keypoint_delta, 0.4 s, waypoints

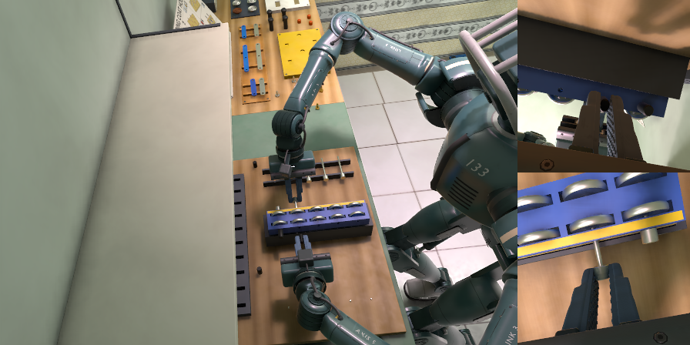R -3 883 638, 2 94 -33, -100 0 -6, 13. L 7 883 505, -6 34 94, -100 0 -6, 9. Base. Camera 969, -8 77 63, 99 11 0

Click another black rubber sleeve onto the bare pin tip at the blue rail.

R502500479487500499512500501 L500500500504500500495500499
